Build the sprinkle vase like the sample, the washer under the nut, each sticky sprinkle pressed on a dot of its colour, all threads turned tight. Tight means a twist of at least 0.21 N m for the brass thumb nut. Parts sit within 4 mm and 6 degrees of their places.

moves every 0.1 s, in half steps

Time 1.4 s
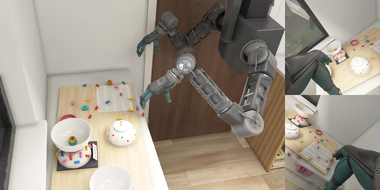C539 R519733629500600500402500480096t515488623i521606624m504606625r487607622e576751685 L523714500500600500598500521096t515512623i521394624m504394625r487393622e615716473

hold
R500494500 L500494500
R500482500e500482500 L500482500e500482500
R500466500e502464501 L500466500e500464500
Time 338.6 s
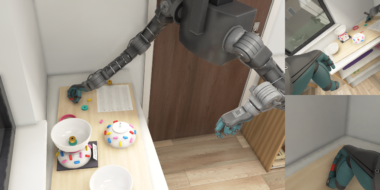C539 R408795592458582461433500574011t517528606i517565608m506544568r490541560e506734656 L593719463500600500598500521040t515481625i523426625m506426625r490460566e679715513

Rt500498500i500502500
Rt500496501i500504500
Rt500492501i499508499m500500501r500500501
Rt499494500m500500503r500499503
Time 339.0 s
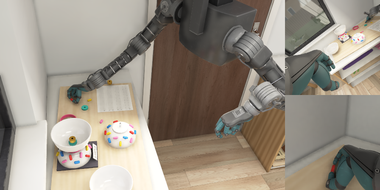C539 R408795592458582461433500574016t517525607i517568608m506544568r490541560e506734656 L593719463500600500598500521040t515481625i523426625m506426625r490460566e679715513

Rm500500504r500499504
Rm500500504r500500504
R500498500
R500494500
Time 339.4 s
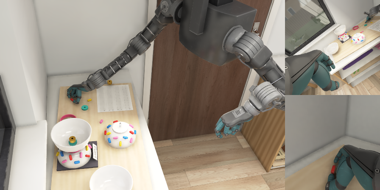C539 R408795592458582461433500574023t516520606i516574607m506543573r490540565e506734656 L593719463500600500598500521040t515481625i523426625m506426625r490460566e679715513

R507480505m500500501r500500501
R524458511e506492538
R531452514e508490545
R519470511
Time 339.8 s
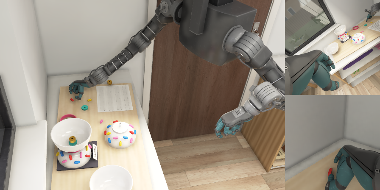C539 R412788594457582462433500574023t516520606i516574607m506543574r490540566e507732662 L593719463500600500598500521040t515481625i523426625m506426625r490460566e679715513

hold
hold
hold
R500490500
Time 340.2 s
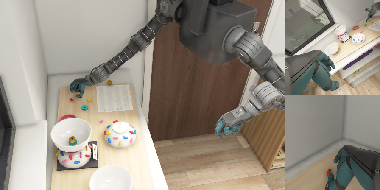C539 R413786594458582462433500574023t516520606i516574607m506543574r490540566e508732663 L593719463500600500598500521040t515481625i523426625m506426625r490460566e679715513

R500478500
R500470500
R500472500
R500484500
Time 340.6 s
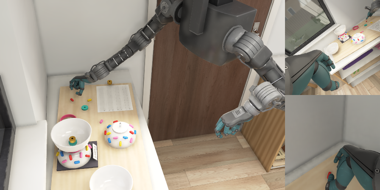C539 R413781594457582462433500574023t516520606i516574607m506543574r490540566e507731665 L593719463500600500598500521040t515481625i523426625m506426625r490460566e679715513

hold
hold
R500484500507500493500t500501500
R499472497516500484500t500502500i500498500m500500499r500500499
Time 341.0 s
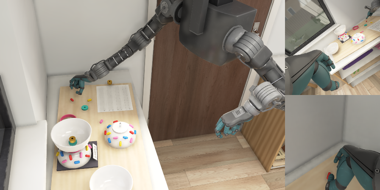C539 R413780594458583462433500575023t516520606i516574607m506543574r490540566e506731664 L593719463500600500598500521040t515481625i523426625m506426625r490460566e679715513

R495476494525498474500t500501500i500500501m500500501r500499500
R494490491535498463500t500503500i500498500m500500499r500500499
R495502489540498460500t501500500i500499500m500500501r500500501
R495510489540498460500e447478425
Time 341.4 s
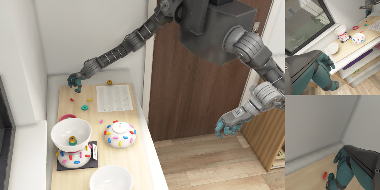C539 R413776594478596481433499574020t516522606i517572608m506543574r490540565e497728653 L593719463500600500598500521040t515481625i523426625m506426625r490460566e679715513

R496520492540498460500
R495526494540498460500
R495534489536498462500
R495536489533498467500
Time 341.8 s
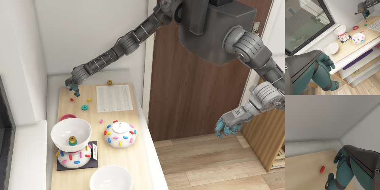C539 R413782593511598514431498572021t517521606i517572608m506543575r490540566e488722634 L593719463500600500598500521040t515481625i523426625m506426625r490460566e679715513

R498530496523500477500t500501500
R500522500511500488500
R501514503
hold
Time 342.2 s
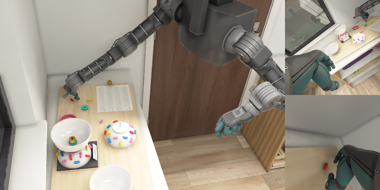C539 R413787593522594524430498572020t517522606i517572608m506543575r490540566e486718622 L593719463500600500598500521040t515481625i523426625m506426625r490460566e679715513

hold
hold
R489516502
R480532501500502500500
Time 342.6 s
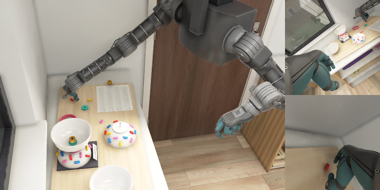C539 R411789594522594524431498572020t517522606i517572608m506543575r490540566e486717621 L593719463500600500598500521040t515481625i523426625m506426625r490460566e679715513

R486532500
R493528503
R498522506
R501514503
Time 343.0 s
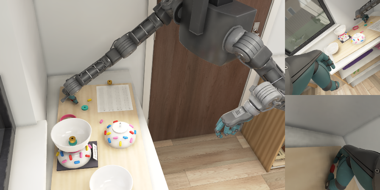C539 R410795594522594524431498572020t517522606i517572608m506543575r490540566e485714614 L593719463500600500598500521040t515481625i523426625m506426625r490460566e679715513

R500508500
hold
hold
Rt500505501i500496501
Rt500505500
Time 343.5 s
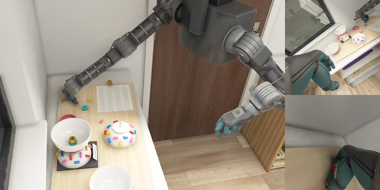C539 R410795594522595524431498572017t517524607i517570607m506543575r490540566e485713613 L593719463500600500598500521040t515481625i523426625m506426625r490460566e679715513

Ri501495500
R504506501t501502500i501495500
Ri501495500
Rt501502500
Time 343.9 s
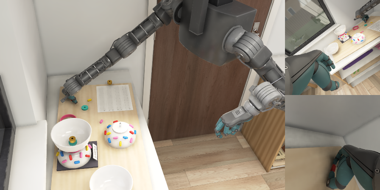C539 R409795594522595524431497572012t517527606i518566607m506543575r490540566e485713613 L593719463500600500598500521040t515481625i523426625m506426625r490460566e679715513

Rt501498500i499500500m500500499
Rt500501499i500498499m500500498r500500498
R506504499m500500497r500500497
R506500499t500502500m500500497r500500497
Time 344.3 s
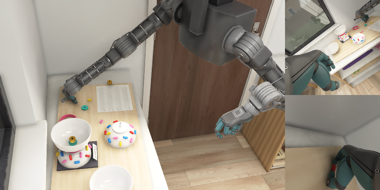C539 R410795594522595524431498572011t517528606i518565606m506543572r490540564e485714613 L593719463500600500598500521040t515481625i523426625m506426625r490460566e679715513

R504494501i500497500m500500497r500500497
R502486501i500498500m500500497r500500497
R499482502m500500497
R499486502r500501498
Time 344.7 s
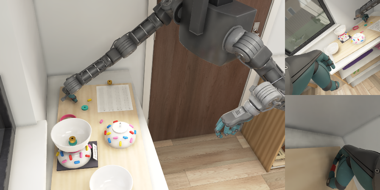C539 R410793594522595524431498572011t517528606i518565607m506544569r490540561e485715616 L593719463500600500598500521040t515481625i523426625m506426625r490460566e679715513

hold
Rr500501500
hold
R500498500
R500490500498500503500
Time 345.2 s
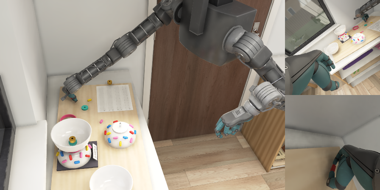C539 R410792594522595524431498572011t517528606i518565607m506544568r490542560e485715617 L593719463500600500598500521040t515481625i523426625m506426625r490460566e679715513

R500480500495500507500
R501476503487502515500
R501476503477502523500
R502482504471500528500
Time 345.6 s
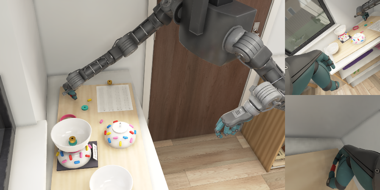C539 R410787594512598514432497573011t517528606i518565607m506544568r490542561e488721630 L593719463500600500598500521040t515481625i523426625m506426625r490460566e679715513

R502488501468500532500e526528586
R501492498466502535500
R500496500466502535500
R502502501468502536500
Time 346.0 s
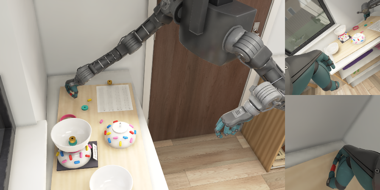C539 R409786593490599493433498574011t517528606i518565607m506544568r490542561e494727647 L593719463500600500598500521040t515481625i523426625m506426625r490460566e679715513

R500508500468502536500
R500516500466500535500
R499520502467500533500
R500522500477500523500
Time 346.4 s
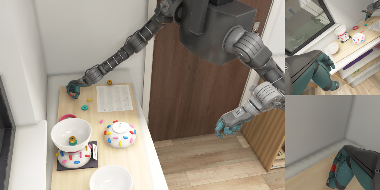C539 R408788592462586467433499574011t517528606i518565607m506544568r490542561e503731657 L593719463500600500598500521040t515481625i523426625m506426625r490460566e679715513

R501520498486500513500
hold
R500504500
hold
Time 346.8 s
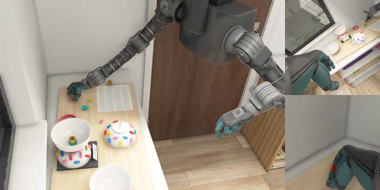C539 R408791592457582462433500574011t517528606i518565607m506544568r490542561e505732658 L593719463500600500598500521040t515481625i523426625m506426625r490460566e679715513

R500500500
R500500500
R499504502
R500510500
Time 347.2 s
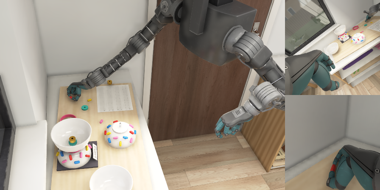C539 R408791592457582462433500574011t517528606i518565607m506544568r490542561e505732658 L593719463500600500598500521040t515481625i523426625m506426625r490460566e679715513

R501512498499500502500e497498498
R500510500
R499508502
hold
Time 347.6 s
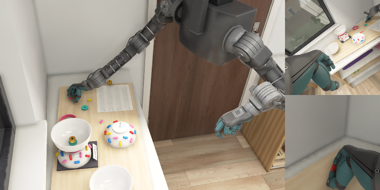C539 R408793592457582461433500574011t517528606i518565607m506544568r490542561e505732657 L593719463500600500598500521040t515481625i523426625m506426625r490460566e679715513

R500502500
hold
hold
R500500500
Ri500499500
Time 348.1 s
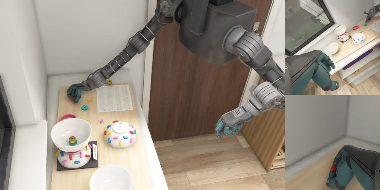C539 R408794592457582461433500574011t517528606i518565607m506544568r490542561e505732657 L593719463500600500598500521040t515481625i523426625m506426625r490460566e679715513

Rt500499500i500501500
Rt500497501i500503500
Rt499494500i499505499
Rt499492501i499507500m500500503r500499502
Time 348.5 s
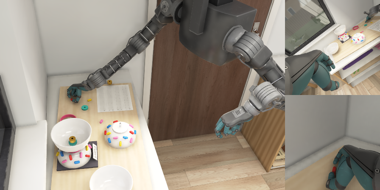C539 R408794592457582462433500574018t516524607i517569607m506544568r490542561e505732657 L593719463500600500598500521040t515481625i523426625m506426625r490460566e679715513

Rt499495499m500500504r500499504
Rt500498500m500500505r500499504
Rr500500503
R500494500m500500502
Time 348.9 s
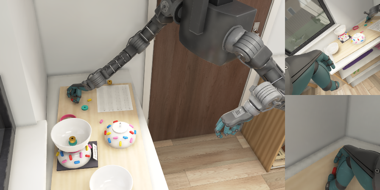C539 R408793592457582462433500574023t516520607i517573607m506543573r490540565e505732657 L593719463500600500598500521040t515481625i523426625m506426625r490460566e679715513

R502486501r500500501
R516466509
R530450516
R527462514
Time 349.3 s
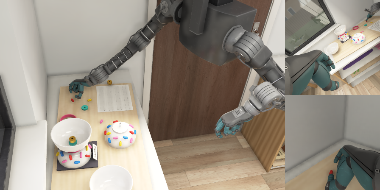C539 R412786594457582462433500575023t516520607i516573607m506543574r490540566e506731662 L593719463500600500598500521040t515481625i523426625m506426625r490460566e679715513

hold
hold
hold
hold
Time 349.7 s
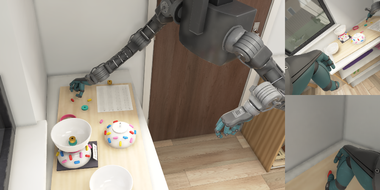C539 R413785594457582461433500575023t516520607i516573607m506543574r490540566e507731664 L593719463500600500598500521040t515481625i523426625m506426625r490460566e679715513

hold
hold
R500502500
hold
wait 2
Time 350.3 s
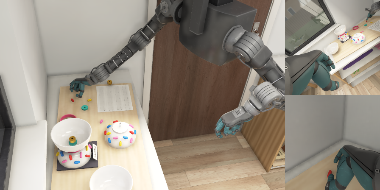C539 R413785594457582461433500574023t516520607i516573607m506543574r490540566e507731664 L593719463500600500598500521040t515481625i523426625m506426625r490460566e679715513

R497482501506500492500t499492505i499510508
R496464499512500482500t499490508i499509508
R488458496519500472500i499509506e457480478
R485466497527498460500t499497503
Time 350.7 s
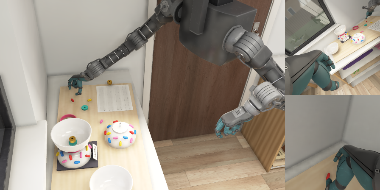C539 R412780594467589469434502575037t515511614i515583615m506543574r490540566e502729661 L593719463500600500598500521040t515481625i523426625m506426625r490460566e679715513

R483470496532498457500t499498502
R482474495532498457500t500499501
R477476494536500459500
R473476496538500466500
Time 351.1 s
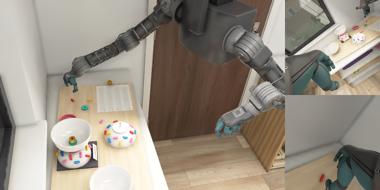C539 R408774594501600496434503575039t515509616i515585616m506543574r490540566e490723646 L593719463500600500598500521040t515481625i523426625m506426625r490460566e679715513

R473474496535500492500
R474476499527500521500
R485486504514500536500
R494494501504498537500
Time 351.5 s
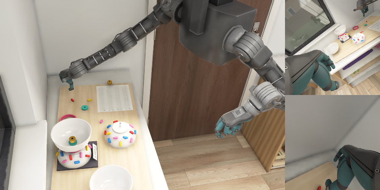C539 R403769595490599512435484575039t515509615i515585616m506543574r490540566e486719639 L593719463500600500598500521040t515481625i523426625m506426625r490460566e679715513

R510496490500486514500
R524492475502474487500
R534488465505464472500e493492514
R540488460507460468500e490490510
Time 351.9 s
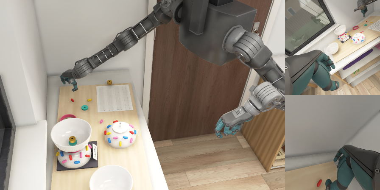C539 R409767589493599512420487559039t515509615i515585616m506543574r490540566e486720643 L593719463500600500598500521040t515481625i523426625m506426625r490460566e679715513

R545488456507456468500
R548488451505454467500
R552488449506454470500
R556486446505454472500
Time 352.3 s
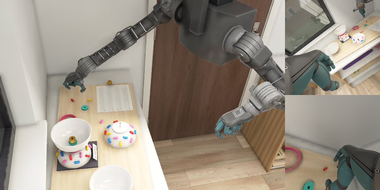C539 R419765580509598517405503532039t515509615i515585616m506543574r490540566e485719643 L593719463500600500598500521040t515481625i523426625m506426625r490460566e679715513

R557486445504452473500
R559486443503450475500
R561488440501450477500
R564488439500450478500e495496482
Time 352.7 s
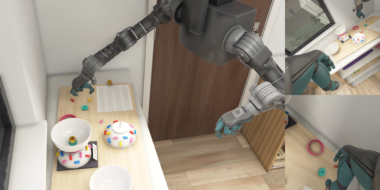C539 R434762566520594527403523492039t515509615i515585616m506543574r490540566e485719640 L593719463500600500598500521040t515481625i523426625m506426625r490460566e679715513

R565488441499450480500e496496485
R566486439497448483500
R569488438496448485500
R568488440492448487500
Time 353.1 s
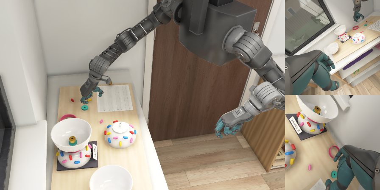C539 R447759555520592532415533460039t515509615i515585616m506543574r490540566e485719636 L593719463500600500598500521040t515481625i523426625m506426625r490460566e679715513

R568488440491448489500
R567490442490446490500
R567492442486446493500
R566494443482448495500
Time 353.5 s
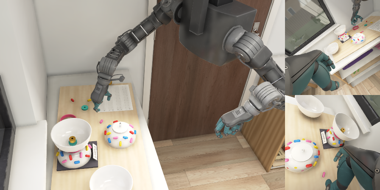C539 R461757542513594532440533427039t515509615i515585616m506543574r490540566e486720633 L593719463500600500598500521040t515481625i523426625m506426625r490460566e679715513

R565498448481450496500
R561500450480450498500
R559502453477452499500
R555508455474452499500
